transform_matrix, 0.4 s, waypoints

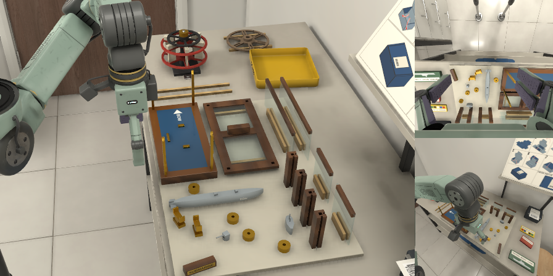R 492 -80 223, 0 0 -100, 0 100 0, 120. Base. Camera 458 -913 891, 16 76 -62, 98 -20 0
matrix: -1.000 0.000 0.001 0.492 0.000 1.000 0.003 -0.080 -0.001 0.003 -1.000 0.223; gripper: 0.120
base: 0.000 0.000 0.000

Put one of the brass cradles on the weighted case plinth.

matrix: -0.962 -0.273 0.001 0.493 -0.273 0.962 0.001 -0.083 -0.002 0.001 -1.000 0.221; gripper: 0.080
base: 0.000 0.000 0.001
